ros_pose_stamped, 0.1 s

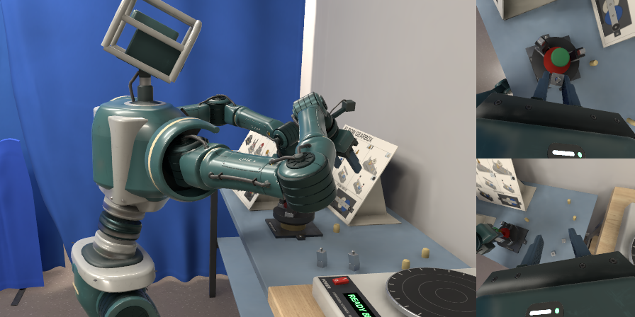R 443 -276 290, 69 12 -71, 18 -98 0, 50. L 492 6 139, 33 27 -91, 64 -77 0, 25. Base. Camera -377 -1155 580, 49 84 -23, 87 -50 3
right_pose: {position: {x: 0.4433, y: -0.2765, z: 0.2904}, orientation: {x: -0.921, y: -0.082, z: -0.380, w: 0.033}}
right_gripper: {position: 0.0502}
left_pose: {position: {x: 0.4915, y: 0.0059, z: 0.1388}, orientation: {x: -0.918, y: -0.332, z: -0.204, w: 0.073}}
left_gripper: {position: 0.0246}
base: {forward: 0.0000, left: 0.0000, turn_left: 0.000}

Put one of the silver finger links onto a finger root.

right_pose: {position: {x: 0.4436, y: -0.2765, z: 0.2905}, orientation: {x: -0.921, y: -0.082, z: -0.380, w: 0.033}}
left_pose: {position: {x: 0.4919, y: 0.0059, z: 0.1378}, orientation: {x: -0.918, y: -0.332, z: -0.203, w: 0.072}}
left_gripper: {position: 0.0286}
